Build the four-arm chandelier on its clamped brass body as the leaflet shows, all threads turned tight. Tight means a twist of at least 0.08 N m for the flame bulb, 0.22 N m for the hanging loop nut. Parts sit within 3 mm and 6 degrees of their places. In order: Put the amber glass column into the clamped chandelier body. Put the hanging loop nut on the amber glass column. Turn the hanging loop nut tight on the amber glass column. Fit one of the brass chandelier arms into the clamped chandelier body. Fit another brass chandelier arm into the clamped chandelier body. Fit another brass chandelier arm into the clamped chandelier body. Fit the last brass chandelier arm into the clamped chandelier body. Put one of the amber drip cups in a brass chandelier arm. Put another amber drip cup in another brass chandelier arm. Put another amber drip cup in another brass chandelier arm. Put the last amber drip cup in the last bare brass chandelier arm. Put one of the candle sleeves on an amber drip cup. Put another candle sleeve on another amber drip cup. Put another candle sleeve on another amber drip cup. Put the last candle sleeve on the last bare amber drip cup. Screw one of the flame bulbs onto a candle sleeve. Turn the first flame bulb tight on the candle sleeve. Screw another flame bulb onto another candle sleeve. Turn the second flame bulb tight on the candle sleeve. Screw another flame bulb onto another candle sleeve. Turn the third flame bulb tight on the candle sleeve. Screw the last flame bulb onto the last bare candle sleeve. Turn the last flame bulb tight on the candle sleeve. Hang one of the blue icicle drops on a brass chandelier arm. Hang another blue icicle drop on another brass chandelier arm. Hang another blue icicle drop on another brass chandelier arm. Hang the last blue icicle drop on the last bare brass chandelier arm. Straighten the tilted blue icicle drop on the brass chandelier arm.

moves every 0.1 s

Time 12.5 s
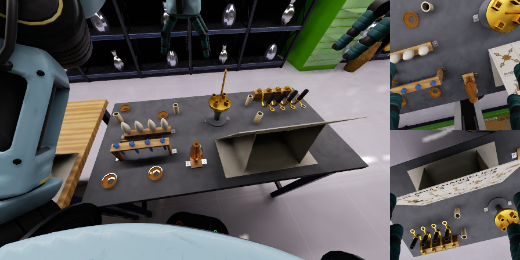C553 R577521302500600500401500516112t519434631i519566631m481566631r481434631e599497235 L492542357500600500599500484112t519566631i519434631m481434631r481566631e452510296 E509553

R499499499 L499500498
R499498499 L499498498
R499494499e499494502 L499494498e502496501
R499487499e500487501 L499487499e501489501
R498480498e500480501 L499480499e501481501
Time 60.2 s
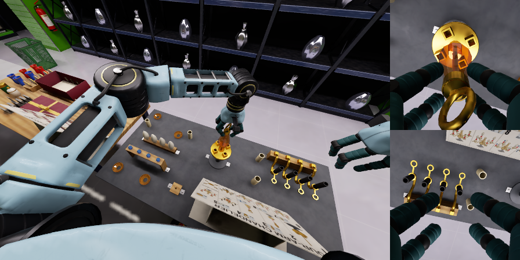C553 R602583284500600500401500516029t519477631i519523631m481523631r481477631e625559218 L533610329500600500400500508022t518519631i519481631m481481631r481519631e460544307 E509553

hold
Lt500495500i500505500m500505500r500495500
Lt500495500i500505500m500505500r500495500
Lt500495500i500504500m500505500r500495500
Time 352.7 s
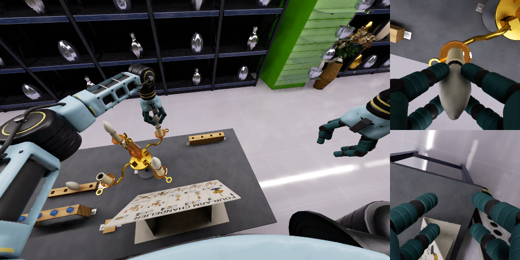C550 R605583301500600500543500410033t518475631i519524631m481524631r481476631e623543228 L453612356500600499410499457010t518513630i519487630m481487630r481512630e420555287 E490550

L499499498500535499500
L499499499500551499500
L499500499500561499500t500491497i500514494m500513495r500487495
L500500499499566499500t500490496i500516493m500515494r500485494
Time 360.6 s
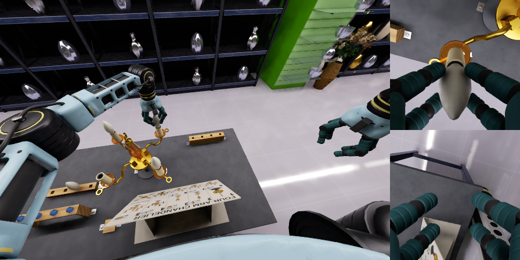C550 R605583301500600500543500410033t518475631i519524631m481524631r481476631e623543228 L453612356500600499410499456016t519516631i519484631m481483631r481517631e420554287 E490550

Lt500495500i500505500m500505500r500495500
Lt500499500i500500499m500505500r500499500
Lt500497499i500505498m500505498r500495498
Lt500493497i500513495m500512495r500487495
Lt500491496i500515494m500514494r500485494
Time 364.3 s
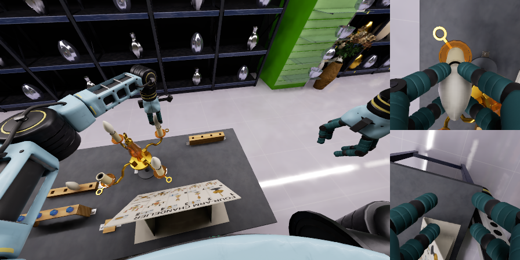C550 R605583301500600500543500410033t518475631i519524631m481524631r481476631e623543228 L453613356498600499528500404005t520510630i519488630m481490630r481511630e420554287 E490550

hold
hold
L499499499500510500500
L499500499500520499500
L499500499500525499500
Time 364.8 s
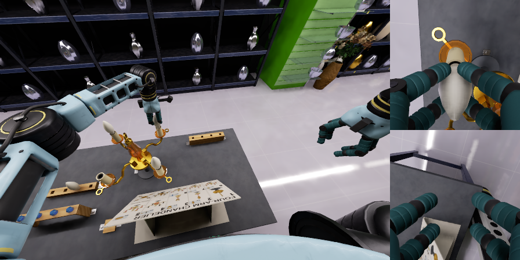C550 R605583301500600500543500410033t518475631i519524631m481524631r481476631e623543228 L453613356498600500518500402005t520509630i519488630m481491630r481511630e420554287 E490550

L499499498500523499500
L500499498500515500500
L500500499
hold
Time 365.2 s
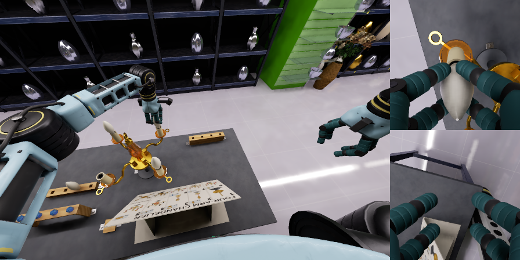C550 R605583301500600500543500410033t518475631i519524631m481524631r481476631e623544228 L453613356499600500499500400004t522508629i519488630m481495629r481511630e420554287 E490550

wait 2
Lt498494497i500516493m500509495r500485493
Lt498503500i500504497m500497499r500497498
Lt498513501i500491500m500484502r500510500
Lt498517502i500486501m500479503r500515501
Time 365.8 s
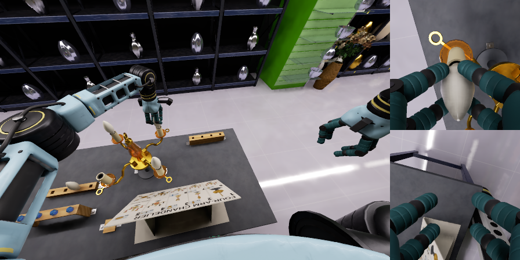C550 R605583301500600500543500410033t518475631i519524631m481524631r481476631e623543228 L453613356499600500498500400011t522512629i519485630m481489629r481515630e420554287 E490550

Lt498519502i500485501m500477503r500516501
Lt498517502i500491501m500487501r500514501
L498499498500501500500t498506500i500497500m500496500r500506500
L498499498t499499500r500501500
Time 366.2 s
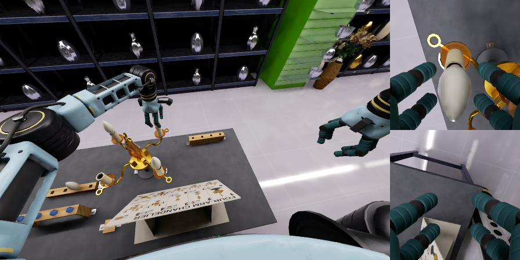C550 R605583301500600500543500410033t518475631i519524631m481524631r481476631e623543228 L453613356498600500497500400039t519529631i519474631m481473631r481529631e420554287 E490550

L499493498t499497500r500498500
L499482499
L498469498500498500500t500499500
L494459497500496500500
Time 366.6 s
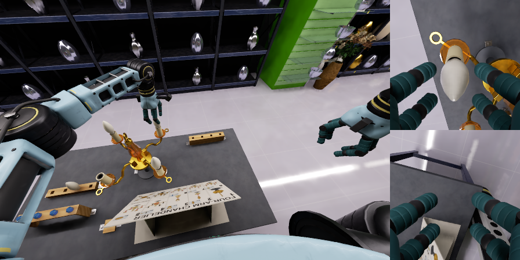C550 R605583301500600500543500410033t518475631i519524631m481524631r481476631e623543228 L453606355499600500498500400036t519527631i519474631m481473631r481527631e419552287 E490550

L483456491500491500500
L468459484500486500500
L454468476500481500500
L445478471499477500500
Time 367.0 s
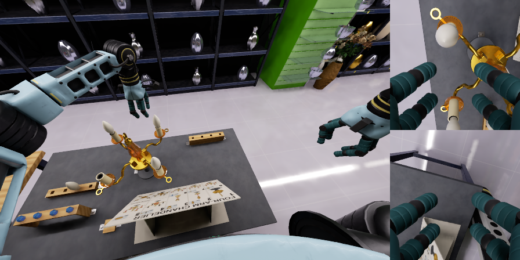C550 R604583301500600500543500410033t518475631i519524631m481524631r481476631e623543228 L444593351498600500513501401036t519526631i519474631m481473631r481527631e410545283 E490550

L441490468499474500500
L441499466499472499500
L442507465499470499500
L443514465499468500500
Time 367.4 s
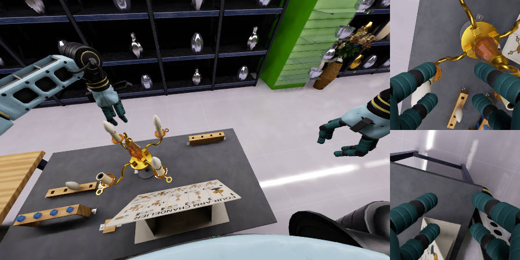C550 R605583301500600500543500410033t518475631i519524631m481524631r481476631e623543228 L421592339499600500549500413036t519526631i519474631m481473631r481527631e392546271 E490550

L445520466499467500500
L446525466499466500500
L448529467499466500500e474507460
L450532467500465500500
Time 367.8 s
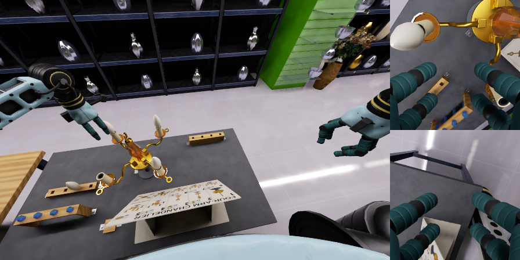C550 R605583301500600500543500410033t518475631i519524631m481524631r481476631e623544228 L404600329500600499577500436036t519526631i519474631m481473631r481527631e381549256 E490550

L452535468500465500500
L453537468500466500500
L454538470500467500500
L455539471500468500500
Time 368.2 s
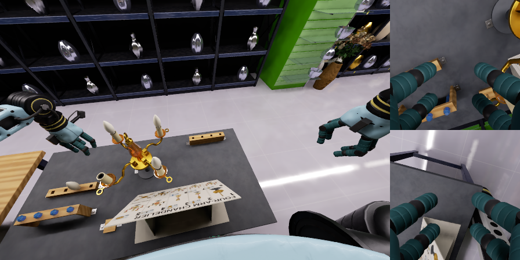C550 R605583301500600500543500410033t518475631i519524631m481524631r481476631e623544229 L385615317500600500598500479036t519526631i519474631m481473631r481527631e375553243 E490550

L455540471500470500500
L455540471500472501500
L455540472500474501500
L454540473500476501500
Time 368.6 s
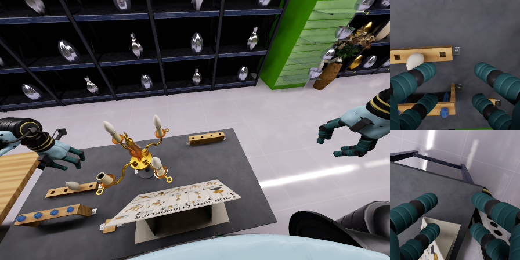C550 R605583302500600500543500410033t518475631i519524631m481524631r481476631e623544229 L369630307500600499599500514036t519526631i519474631m481473631r481527631e372556234 E490550

L454539474500479500500
L455537475501483500500
L459531478501488501500
L468523483
